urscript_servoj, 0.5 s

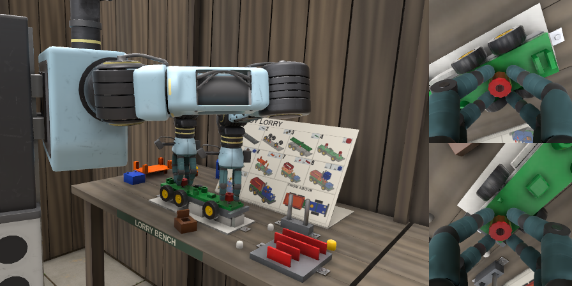R joints 95 27 -105 108 -90 77 -161, 409 -51 84, 0 0 -100, 48 88 0, 14, tips 19 -15 131, 19 15 131, -19 15 131, -19 -14 131. L joints 66 47 -77 128 -106 96 159, 351 123 84, -1 0 -100, 16 99 -1, 13, tips 18 14 132, 19 -15 131, -19 -15 131, -19 15 131. Torso joints 653. Base. Camera -83 -817 389, 49 85 -18, 87 -49 4
servoj([1.6509, 0.4788, -1.8267, 1.8819, -1.5753, 1.3372, -2.8158]) # right
rq_move(224) # right
set_thumb([0.019, -0.015, 0.131]) # right
set_index([0.019, 0.015, 0.131]) # right
set_middle([-0.019, 0.015, 0.131]) # right
set_ring([-0.019, -0.014, 0.131]) # right
servoj([1.1444, 0.8119, -1.3456, 2.2324, -1.8516, 1.6721, 2.7815]) # left
rq_move(226) # left
set_thumb([0.018, 0.014, 0.132]) # left
set_index([0.019, -0.015, 0.131]) # left
set_middle([-0.019, -0.015, 0.131]) # left
set_ring([-0.019, 0.015, 0.131]) # left
set_torso([0.653])
set_base([0.000, 0.000, 0.0000])

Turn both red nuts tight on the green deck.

servoj([1.6543, 0.4752, -1.8320, 1.8772, -1.5713, 1.3349, -2.3732]) # right
rq_move(255) # right
set_thumb([0.019, -0.006, 0.131]) # right
set_index([0.019, 0.008, 0.131]) # right
set_middle([-0.019, 0.008, 0.131]) # right
set_ring([-0.019, -0.009, 0.131]) # right
servoj([1.1876, 0.8163, -1.3941, 2.2360, -1.8445, 1.6435, 2.3453]) # left
rq_move(255) # left
set_thumb([0.018, 0.006, 0.131]) # left
set_index([0.019, -0.008, 0.131]) # left
set_middle([-0.019, -0.008, 0.131]) # left
set_ring([-0.019, 0.008, 0.131]) # left
set_base([0.000, 0.000, 0.0001])
